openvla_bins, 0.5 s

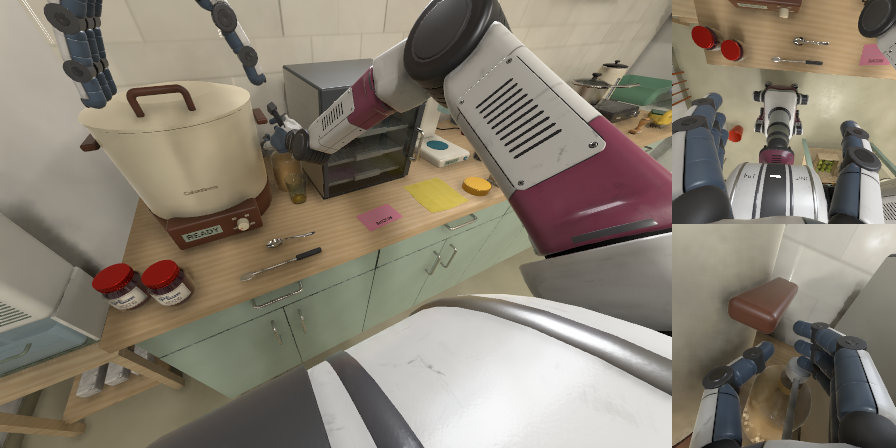R -190 -275 676, -58 -43 69, 70 -70 15, 22, tips 0 -20 145, 23 19 147, 0 19 146, -23 22 146. L -162 -156 235, 0 72 70, 91 -30 30, 126, tips 0 76 145, 23 -74 147, 0 -74 147, -23 -74 147. Camera 469, 0 -72 -69

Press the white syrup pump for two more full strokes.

128 120 120 128 128 128 45 128 128 128 128 128 128 128 128 128 128 126 129 128 128 128 128 128 128 255 128 128 128 128 128 128 128 128 128 128 128 128
